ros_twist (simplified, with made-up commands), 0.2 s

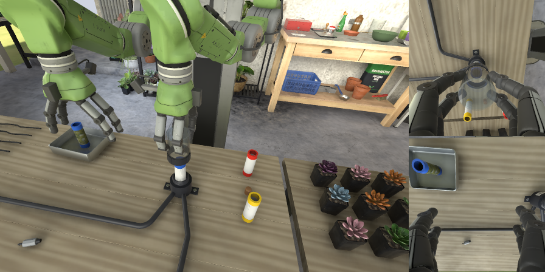R 511 -213 175, 0 0 -100, -2 100 0, 126, tips 19 -74 146, 18 73 147, -18 73 147, -18 -74 146. L 516 20 185, 0 0 -100, -100 10 0, 35, tips 19 26 146, 18 -25 146, -18 -25 146, -18 26 146. Base. Camera 842 121 477, -77 -10 -63, -17 98 5

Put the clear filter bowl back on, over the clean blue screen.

right_twist: {linear: {x: 0.001, y: -0.002, z: -0.001}, angular: {x: 0.00, y: 0.00, z: 0.00}}
right_gripper: {position: 0.126}
right_thumb: {thumb_x: 0.000, thumb_y: 0.000, thumb_z: 0.000}
right_index: {index_x: 0.000, index_y: 0.000, index_z: 0.000}
right_middle: {middle_x: 0.000, middle_y: 0.000, middle_z: 0.000}
right_ring: {ring_x: 0.000, ring_y: 0.000, ring_z: 0.000}
left_twist: {linear: {x: 0.000, y: -0.002, z: -0.089}, angular: {x: 0.00, y: 0.01, z: 0.64}}
left_gripper: {position: 0.020}
left_thumb: {thumb_x: 0.000, thumb_y: 0.000, thumb_z: 0.000}
left_index: {index_x: 0.000, index_y: 0.000, index_z: 0.000}
left_middle: {middle_x: 0.000, middle_y: 0.000, middle_z: 0.000}
left_ring: {ring_x: 0.000, ring_y: 0.000, ring_z: 0.000}
cmd_vel: {linear: {x: 0.000, y: 0.000}, angular: {z: 0.00}}
